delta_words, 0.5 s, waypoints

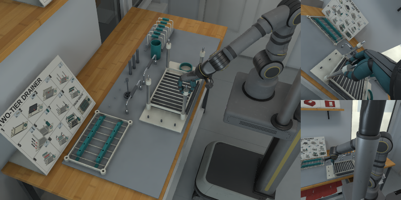R 150 941 909, -1 100 -1, -93 0 36, 14, tips 10 25 104, 21 52 105, 2 52 105. Base. Camera 1141, 0 74 67, 100 0 0

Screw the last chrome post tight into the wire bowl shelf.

R up 1 away 1 cw 9 close 14t509527488i496487495m502484491 B500500500
